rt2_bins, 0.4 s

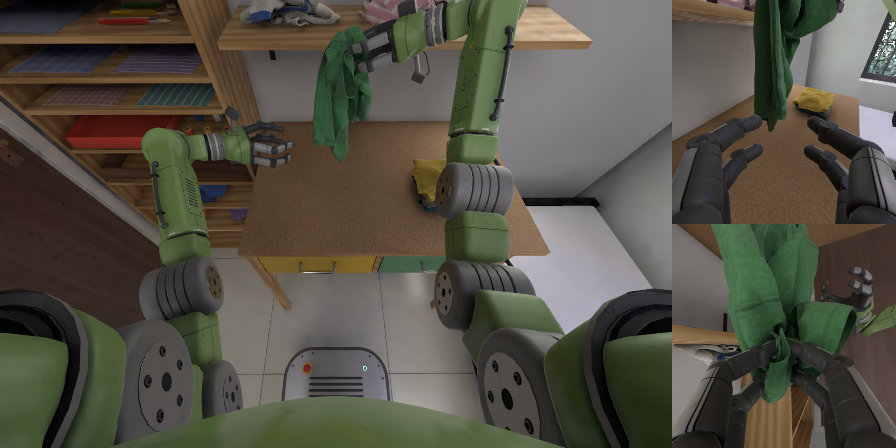R 704 -46 1253, 33 85 -41, -93 36 0, 1, tips 19 -11 144, 18 6 143, -18 9 145, -18 -8 144. L 625 138 1080, 45 -84 -30, -88 -47 1, 50, tips 19 33 146, 18 -32 146, -18 -33 146, -18 32 146. Base. Head 0 57. Camera 103 0 1501, 54 0 -84, 0 -100 0

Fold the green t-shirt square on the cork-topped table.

0 129 128 128 128 128 128 255 128 128 128 128 128 128 128 128 128 128 128 128 154 115 121 121 124 107 169 128 127 128 128 129 128 128 129 128 128 126 129 128 128 128 128 128
